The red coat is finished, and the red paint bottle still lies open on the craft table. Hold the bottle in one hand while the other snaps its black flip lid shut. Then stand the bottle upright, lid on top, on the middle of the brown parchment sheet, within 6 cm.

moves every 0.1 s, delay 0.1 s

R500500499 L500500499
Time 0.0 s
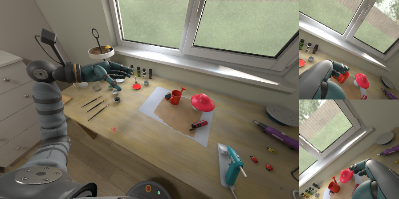C547 R585561254443528577582511557096t515488623i521606624m504606625r487607622l472604602e570603176 L476559328590538479479496402096t515512623i521394624m504394625r487393622l472396602e415599283

Lt507496501i500497499m500499500
Lt537474501i501491496m500491499r500496499
Lt558443487i503475486m500478495r499487495l497496497
Lt550418467i505470479m500461483r497472485l494491493
Lt511412453i505470475m500464479r496469480l490484486
Lt486438463i503484485r496479484l491484485
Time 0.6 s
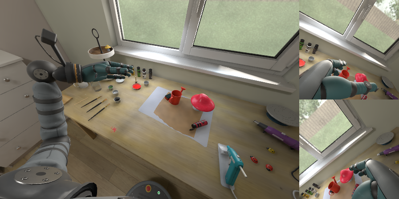C547 R585561255443528577582511557096t515488623i521606624m504606625r487607622l472604602e570602176 L476559328590538479478496402074t574461612i524373613m504370620r486379616l470394601e415599283

Lt480468481i501495495m501492491l494492492
Lt488490495i499502502m500499499r499498498
Lt495506506i493526520m499520514r500511509l499501500
Lt492521512i491558527m499574519r503553521l502523512
Lt483535511i493578519m501601486r506591498l510562505
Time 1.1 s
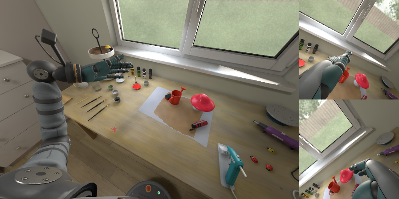C547 R585561254443528577582511557096t515488623i521606624m504606625r487607622l472604602e570602176 L476559328590538479479496402026t558400578i524367608m504352607r483360603l461383592e415599283

Lt471543500i497562506m503580456r507585458l515575476
Lt473536493m502536457r504548450l512552458
Lt481522494i500510498r502512468l507517464
Lt491510498i500503499m501502493l503501484
Lt497503499i500503499m500500495r500500495l501499494
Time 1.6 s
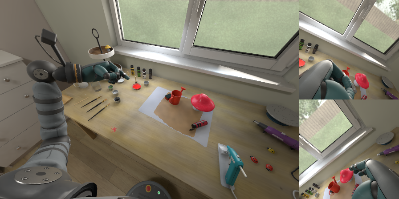C547 R585561255443528577582511557096t515488623i521606624m504606625r487607622l472604602e570602176 L476559328590538479478496402000t529449584i517445626m506456580r490460574l476462570e415599283

Lt497503498i500506498m500500497
Ri501500500r500489501l500498501
Ri502500500m501500500r500458494l502476507
Ri502500500m502500500r502437467l506446496 Li500501500
Rm502500500r503449447l507439468
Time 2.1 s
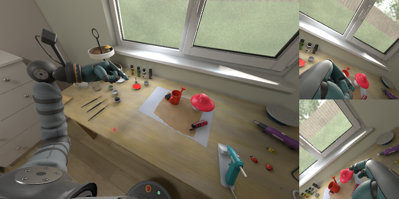C547 R585561255443528577582511557096t515488623i522605624m504606625r487590622l472598605e570602176 L476559328590538479478496402000t521456581i517452624m506456575r490460567l478461560e415599283

Rr502476456l505461455
Rr501496479l501489465
Rl500501483
Ri501498501r500501495
R500500501502500502500t500506501i501491501m500494500r500501496l501500497 L500500499501500500500
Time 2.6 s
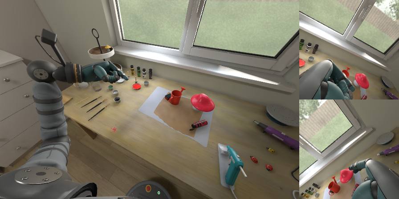C547 R585561255443528577582511557096t515488623i523606624m506606625r490539570l478539563e570602176 L476559328590538479478496402000t521456580i517452625m506456575r490460567l478461560e415599283

R502501503504500506500t500511501i500486501m500488500 L501501499502501501500
R504502507507500512500t500511501i500488500m500488500 L502504499504501501500
R506502510510500518500t500506500i500497500m500490500 L503506499505502502500
R508503514512499522500t500506500i500498500m500495500 L504507499507502502500
R510505517514499525500i500497500m500499500l500500499 L506508500508503502500
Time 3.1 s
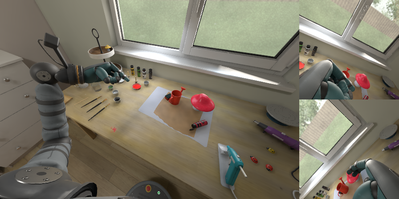C547 R587561258439510579579519559078t515499624i524591626m506593625r490540566l479539560e567607179 L477561328589541479477501403000t521456580i517452625m506456575r490460567l478461560e416600282

R510506518515500528500t500513501i500492500m500496500r500500497l500500498 L507510500509503503500
R509506518515501528500t500504500i500499500m500498500r500500499l500500499 L507512500511504504500
R508506519514502528500t500498500i500502500m500499500l500500501 L508512499512504504500
R507507519514502528500r500500501l500500501 L508512499511504504500
R507507519514501528500t500496500r500500501e478510512 L508513499512504504500
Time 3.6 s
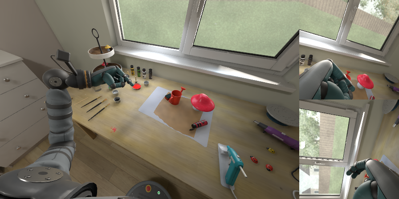C547 R593562268448457574564537567067t515507625i524588626m506589625r490540565l479539559e557617189 L481567328585550482470517406000t521456580i517452625m506456575r490460567l478461560e419604280

R506507520514501528500e485503500 L508513499512504504500
R505508520513502528500e489500494 L509513499511504504500
R505508520513503529500e493499495 L509512500511504504500
R504508520513502529500e498499498 L508512499512504504500
R503509521512502529500e499502505 L508513499512504503500
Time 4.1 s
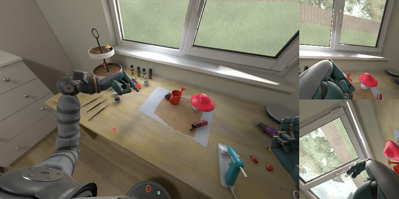C547 R597564278479422559545546577072t515503625i524590626m506590625r490540566l479539559e549619192 L485574329580559487462533414000t521456580i517452625m506456575r490460567l478461560e423608277

R502509521511502529500 L508513499511504504500
R501508522511502530500 L509513500511504504500
R500507523510502530500 L508513499512504504500
R499507522510502530500 L508513499512504504500
R498508521509502530500 L509512499511504504500
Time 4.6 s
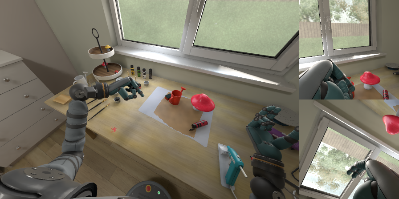C547 R601568292534413536519544588072t515503625i524590626m506590625r490540566l479539559e550621198 L490582329574567496452549428000t521456580i517452625m506456575r490460567l478461560e426612273

R497509522508501531500e511504529 L509512499511504504500
R496511523507501531500e512502531 L508513499512504504500
R494514522506500531500e508502533 L508513499512504503500
R492517521505500531500e505501532 L509513499511504504500
R491521521504499532500e507498531 L509513499511504504500
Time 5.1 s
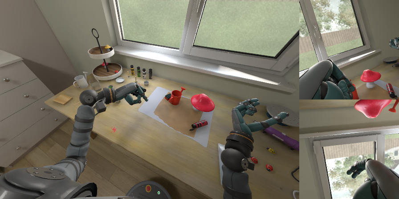C547 R600575304578442523498534594072t515503625i524590626m506590625r490540566l479539559e555623213 L495590329570572506443560444000t521456580i517452625m506456575r490460567l478461560e428615269

R490526520503499532500e509496528 L508513498512504504500
R488531518501499531500e510496524 L508513498512504504500
R486533518500499531500e510495522 L508512499511504503500
R484533517500499531500e505495521 L507511499509503503500
R482532516500499531500e504495520 L506509499508503503500
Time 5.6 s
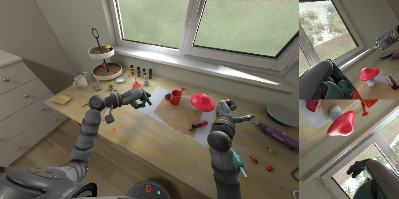C547 R595592316597495522479522595072t515503625i524590626m506590625r490540566l479539559e559621228 L499597330565574516435566463000t521456580i517452625m506456575r490460567l478461560e431617266

R480532515500500531500e504495519 L505508498507503502500
R478530515499500531500e504494518 L504506498506502502500
R476529514498500531500e506492517 L503504499504501502500
R477528511497501529500e504494514 L502502499
R480526509498501526500e503496510 L501501499501500500500
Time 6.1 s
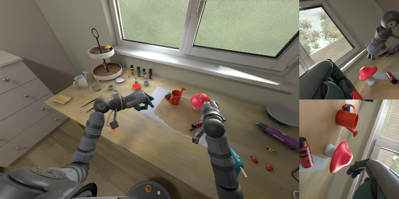C547 R583612325583551522470507595072t515503625i524590626m506590625r490540566l479539559e562618237 L502602330563574523430567474000t521456580i517452625m506456575r490460567l478461560e432618265

R485526507499501520500e502498504
R493526504499501512500
R498525502499500506500
R500522501
R502516500
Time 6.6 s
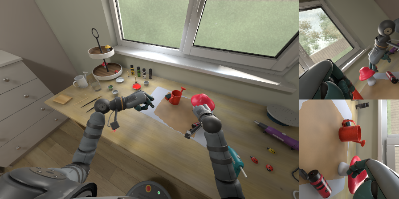C547 R576628329563575519471500596072t515503625i524590626m506590625r490540566l479539559e562618238 L502602330563574523430567475000t521456580i517452625m506456575r490460567l478461560e432618264

R502511499
R501507499500500501500
hold
hold
hold
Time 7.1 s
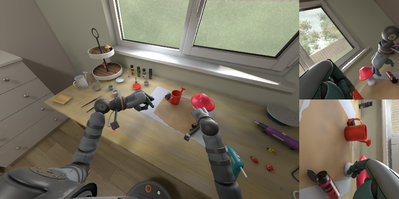C547 R576634329563576519471500596072t515503625i524590626m506590625r490540566l479539559e562618236 L502602330563574523430567474000t521456580i517452625m506456575r490460567l478461560e432618264

hold
hold
R501498499 L500499498
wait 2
R500501499m500499500
R502506500t500504500i500496500m500495500
R504512500
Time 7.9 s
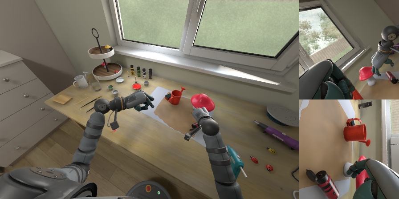C547 R576633329563576519471500596072t515503625i524590626m506590625r490540566l479539559e562618236 L502602329563574523430567474000t521456580i517452625m506456575r490460567l478461560e432618264

R507519501t500504500i500496500m500495500
R508523502501500499500t500504500i500496500m500495500
R506522501t500504500i500496500m500495500
R504519500t500504500i500495500m500495500
R503513500t500504500i500495500m500495500
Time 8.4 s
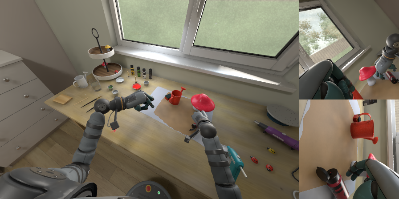C547 R579643331563575519471500596059t515509625i524584626m506582625r490540566l479539559e562619234 L502602329563574523430567474000t521456580i517452625m506456575r490460567l478461560e432618264

R502508499t500504500i500495500m500495500
R500504499t500504500i500495500m500495500
Rt500504500i500495500m500495500
Rt500504500i500495500m500495500
Rt500504500i500494500m500495500
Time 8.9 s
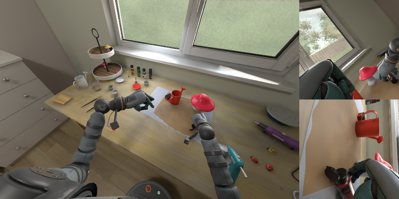C547 R580648331563575519471500596046t515515625i524576626m506574625r490540566l479539559e561619233 L502602329563574523430567474000t521456580i517452625m506456575r490460567l478461560e432618264

Rt500505500i500494500m500495500
Rt500505500i500494500m500495500
Rt500505500i500494500m500495500
Rt500505500i500494500m501499500
Rt500502500i500499500m500499500
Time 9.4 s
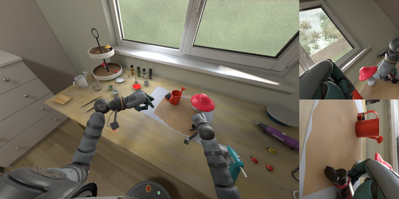C547 R580648331563575519471500596032t515520625i524567626m506567626r490540566l479539559e561619233 L502602329563574523430567474000t521456580i517452625m506456575r490460567l478461560e432618264

Rt501515497i499493498m500493497r500500499l500500499
Rt503528491i498487495m499486494r500500497l501500497
Rt504537486i497482493m499482492
Rr500500497
Rt503536486i497480493m500481492r500500497l501500498
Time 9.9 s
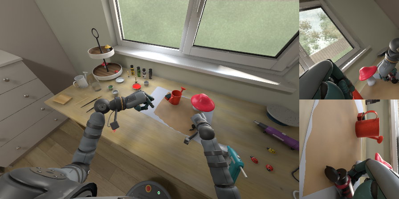C547 R580648331563575519471500596028t515523624i524566625m506566625r490540564l479539557e561619233 L502602329563574523430567474000t521456580i517452625m506456575r490460567l478461560e432618264

R500499499l501500498
R500495499500500502500r500500497l500500498
R499489499501501503500i498480493r500500497l500500498
R499479499502503505500
R497473498502504507500r500501498l500501498
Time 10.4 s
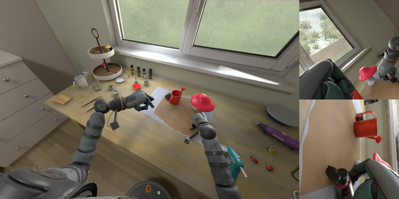C547 R580646331562576519471499596027t516524624i523566625m507566625r490540560l479539554e562619233 L502602329563574523430567474000t521456580i517452625m506456575r490460567l478461560e432618264

R495474497502505509500
R492479497503506511500e500498507
R489487496503508513500r499501499l500501499e502498504
R487494495503508514500e502499501
R486497495504508515500e500500499
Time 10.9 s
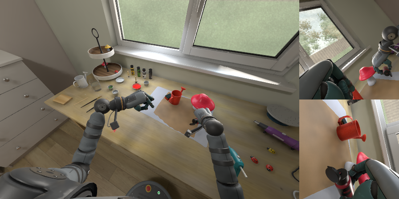C547 R576635329548586518483489598027t515524624i524566625m507566625r490541558l479540552e562618236 L502602329563574523430567474000t521456580i517452625m506456575r490460567l478461560e432618264

R486498495504509515500r500501499l500501499e496502498
R486499495504509515500e495502497
R485499495504509515500e498502496
R486498495504509515500t504536486r500502499e500501496
R486499494504508515500e501501495
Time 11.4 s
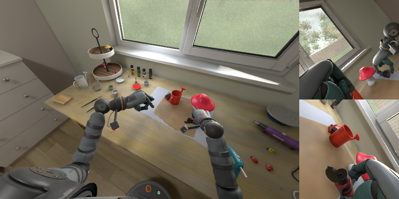C547 R567634328525595519504479598027t515524624i524566625m507566625r490542556l478542551e561619233 L502602329563574523430567474000t521456580i517452625m506456575r490460567l478461560e432618264

R486499494504508515500e501501494
R486499495504509515500e499502494
R486499495504509515500e494503494 L501500497
R486500494503508515500e493503493 L503501495
R486499494504508515500e496502492 L506503493
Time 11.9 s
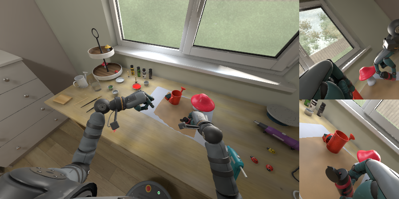C547 R558634325501597525526476593027t516524624i524566625m507566625r490543556l478542551e560621229 L502602329563574523430567474000t521456580i517452625m506456575r490460567l478461560e432618264

R486499494504509515500e499502491 L509505492
R486500494504509515500e499502491 L512506489
R486500495504508515500e498502491 L513507487
R486500494504508515500e497502490 L513507487
R485499494504509515500e497501490 L514508487
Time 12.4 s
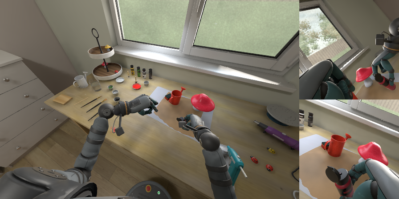C547 R549634323478591534547480586027t515524624i524566625m507566625r490543556l478542551e558622224 L507605325563574523430567474000t521456580i517452625m506456575r490460567l478461560e434620260

R485500494504509515500e496501490 L514508487
R486500494504508515500e495502489 L513508486
R485500494504508516500e494502489 L513508486
R485500494504508515500e494501489 L513507487
R486501494503508514500e494501490 L512506489
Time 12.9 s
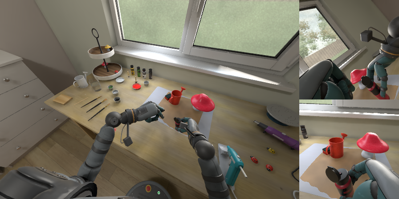C547 R540634321459579546565490575027t515524624i524566625m507566625r490543556l478542551e555623218 L514609318563574523430567474000t521456580i517452625m506456575r490460567l478461560e438622253

R487501495503508513500e495501491 L510505491
R490500496503506510500e497500494 L506504493
R493500497502503506500e499500496 L504502495
R497500498501501503500e500500499
Re500500501 L500500499
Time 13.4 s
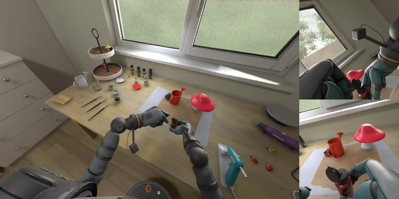C547 R534634320450566556574500567027t515524624i524566625m507566625r490543556l478542551e553623213 L519612314563574523430567474000t521456580i517452625m506456575r490460567l478461560e440623249

hold
hold
hold
L508502501e501499507
L515504504e501499513
L516504507e506500514
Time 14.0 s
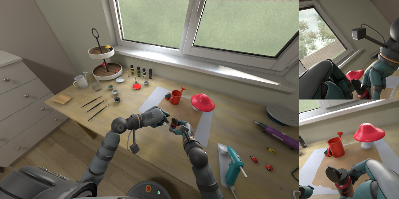C547 R534634320450566556575501567027t515524624i524566625m507566625r490543556l478542551e553623213 L520613314563574523430567474000t521456580i517452625m506456575r490460567l478461560e440623250

L515502508499500500500e510500513
L517498509e510498517
L519495510e507497522
L519497511e504496523
L516501510e502496519
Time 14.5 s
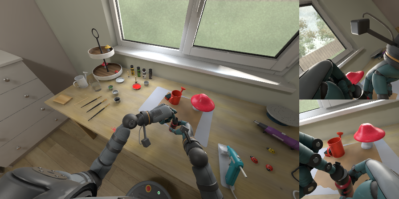C547 R534634320450566556575501567027t516524624i524566625m507566625r490543556l478542551e553623213 L530613319563575522430567474000t521456580i517452625m506456575r490460567l478461560e444622259

L509506505
L503510500
L498512498
L496513498
L496514498
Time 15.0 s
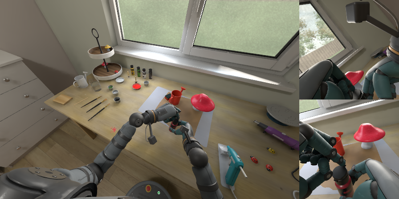C547 R534634319450566556575501567027t516524624i524566625m507566625r490543556l478542551e553623212 L535617322563574523430567474000t521456580i517451625m506456575r490460567l478461560e444621263

Rt505536486 L495514497
L495514497i501505499
L496513497i501506498
Li502511497
Li502514496
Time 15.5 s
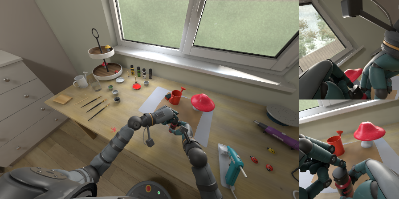C547 R533635319450566555574501567027t515523624i524566625m507566625r490543556l478542551e553623212 L533621321564573523432568474000t521456580i516442627m506456575r490460567l478461560e441621261

Li503517495
L499509498i503518495
L499508498i503519494
L501504498i502519494
L502498499
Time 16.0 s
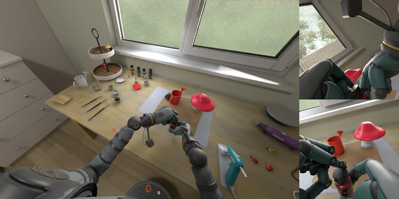C547 R533635319449566555574501567027t514523624i524565625m507566625r490543556l478542551e553623212 L533620321564573523432569474000t521456580i517444627m506456575r490460567l478461560e441621261

Rt508537486i498482494 L501490500499500502500i503516494
R502496500500501500500 L497482503500498502500i503514494
R503498504499503500500e505500509 L486478507500495501500i502512495
R505500511498505499500e509499517 L475476510500491500500i500505498
R510499523499508499500e510497530 L468476512500489500500i498495502
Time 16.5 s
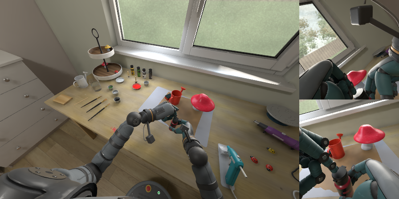C547 R534632321450565557576500565027t517523625i525565626m507565625r490543556l478542551e553623214 L531613323562574525431567471000t521456580i520462621m506456575r490460567l478461560e442621263

R514496533499512499500e511495541 L465476513500489500500i498494502
R516497539499514498500e511491547 L465477513500488500500i499498501
R517499542499515498500e509487548 L467478513500489500500i500498501
R518503542499515498500e506483547 L474483509500491500500
R518506541500515498500e502480546 L482488506500494500500i500497501
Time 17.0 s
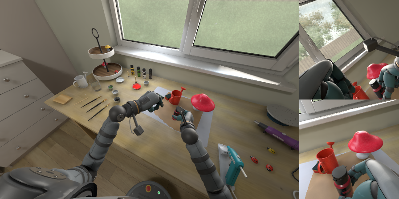C547 R542631340466568565588499547027t518523625i525565626m507564625r490543556l478542551e559619236 L512600331555574538439567457000t521456580i518455624m506456575r490460567l478461560e438620263

R517507539500515498500t503538485m498483492e492482542 L491494502
R516508536500514499500e483484537 Li499498501
R511510525500510499500e483487526
R506511514500505499500
R502512505500502500500m500484493 L501499498
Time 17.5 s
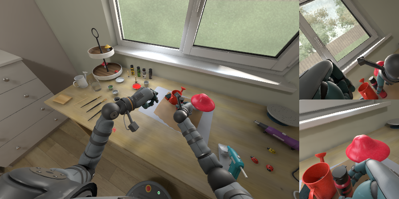C547 R552636360485569571597497523027t517523625i525565626m505564625r490543556l478542551e555610256 L507597333553574540442567454000t521456580i517453624m506456575r490460567l478461560e436619263

R501512500
R500509498
R500505498
R500502499
Rt502537485
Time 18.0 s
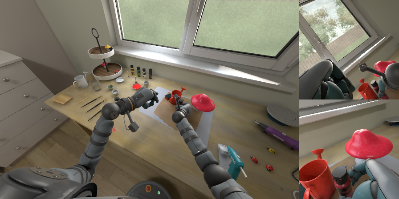C547 R553641362487569572598497521027t517523625i525565626m506564625r490543556l478542551e553610257 L507597333553574540442567454000t521456580i517452625m506456575r490460567l478461560e436619263

hold
hold
R501500499498500501500t501520495i498490497m500491497
R501502500497500502500t501500500i500499500m500499500
Rt501499500i500501500m500501500
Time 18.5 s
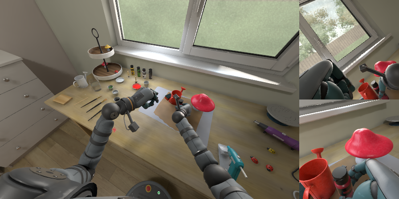C547 R553642362486569571598497521028t516523624i525565626m506565625r490543556l478542551e553609258 L507597333553574540442567454000t521456580i517452625m506456575r490460567l478461560e436619263

R501501499499500501500t501499500i500502500m500502500
Rt500499500i500503500m500502500
Rt500499500i500503500m500503500
Rt499495500i500508500m500508500r500498504l500499503
R500499498t499492500i499512500m500513500r500499503
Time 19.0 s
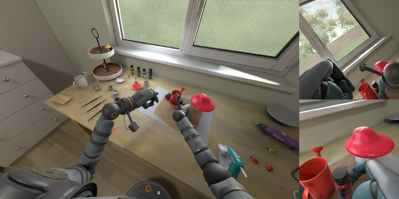C547 R553642363485571569598500521034t517519625i525569626m506568626r490543556l478542551e553609258 L507597333553574540442567454000t521456580i517452625m506456575r490460567l478461560e436619263

R501497495t498488500i499516500m500516500r500498507l501498506
R502495491t499489500i499514500m500514500r500499504l500499503
R504492486r500500504l500500503
R504488481i500503499r500500502l500500502
R504484475t499499499r500500502
